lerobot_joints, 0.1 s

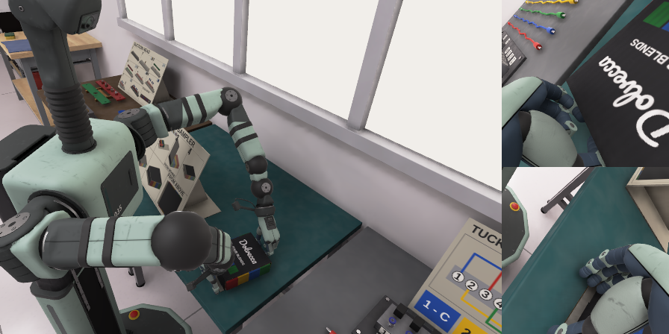R joints 111 6 38 112 11 -12 -117, 341 0 880, 17 -9 -98, -58 79 -17, 57, tips 13 4 105, 18 74 105, 3 74 105, -10 75 102. L joints 103 43 40 103 10 -6 -80, 471 138 880, -13 -11 -98, -61 79 0, 9, tips 14 -24 91, 15 -55 91, 5 -37 62, -8 -34 56. Torso joints 792. Base. Camera 485 -536 1689, -8 81 -59, 99 14 6
{"right_j1.pos": 111.3, "right_j2.pos": 5.8, "right_j3.pos": 37.9, "right_j4.pos": 112.3, "right_j5.pos": 10.7, "right_j6.pos": -12.3, "right_j7.pos": -116.6, "right_grip.pos": 71, "right_thumb_x.pos": 12.9, "right_thumb_y.pos": 4.4, "right_thumb_z.pos": 104.6, "right_index_x.pos": 18.0, "right_index_y.pos": 74.4, "right_index_z.pos": 105.1, "right_middle_x.pos": 3.0, "right_middle_y.pos": 74.4, "right_middle_z.pos": 105.2, "right_ring_x.pos": -10.5, "right_ring_y.pos": 74.6, "right_ring_z.pos": 102.0, "left_j1.pos": 103.3, "left_j2.pos": 42.6, "left_j3.pos": 40.4, "left_j4.pos": 103.3, "left_j5.pos": 10.5, "left_j6.pos": -5.9, "left_j7.pos": -79.9, "left_grip.pos": 11, "left_thumb_x.pos": 14.4, "left_thumb_y.pos": -24.0, "left_thumb_z.pos": 90.9, "left_index_x.pos": 14.5, "left_index_y.pos": -55.0, "left_index_z.pos": 91.1, "left_middle_x.pos": 5.2, "left_middle_y.pos": -36.5, "left_middle_z.pos": 62.3, "left_ring_x.pos": -8.3, "left_ring_y.pos": -33.8, "left_ring_z.pos": 55.7, "t1.pos": 792.2, "forward.pos": 0.0, "left.pos": 0.0, "turn_left.pos": 0.0}

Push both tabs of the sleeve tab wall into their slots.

{"right_j1.pos": 111.2, "right_j2.pos": 5.6, "right_j3.pos": 37.9, "right_j4.pos": 111.9, "right_j5.pos": 10.8, "right_j6.pos": -12.5, "right_j7.pos": -116.4, "right_grip.pos": 72, "right_thumb_x.pos": 13.0, "right_thumb_y.pos": 4.3, "right_thumb_z.pos": 104.6, "right_index_x.pos": 18.0, "right_index_y.pos": 74.7, "right_index_z.pos": 105.1, "right_middle_x.pos": 2.9, "right_middle_y.pos": 74.6, "right_middle_z.pos": 105.2, "right_ring_x.pos": -11.4, "right_ring_y.pos": 75.5, "right_ring_z.pos": 101.6, "left_j1.pos": 103.4, "left_j2.pos": 42.7, "left_j3.pos": 40.4, "left_j4.pos": 103.8, "left_j5.pos": 10.5, "left_j6.pos": -5.5, "left_j7.pos": -79.8, "left_grip.pos": 12, "left_thumb_x.pos": 15.4, "left_thumb_y.pos": -23.0, "left_thumb_z.pos": 89.9, "left_index_x.pos": 14.5, "left_index_y.pos": -55.0, "left_index_z.pos": 91.0, "left_middle_x.pos": 5.3, "left_middle_y.pos": -36.6, "left_middle_z.pos": 63.2, "left_ring_x.pos": -8.5, "left_ring_y.pos": -33.8, "left_ring_z.pos": 56.2, "t1.pos": 792.2, "forward.pos": -0.1, "left.pos": 0.0, "turn_left.pos": 0.0}
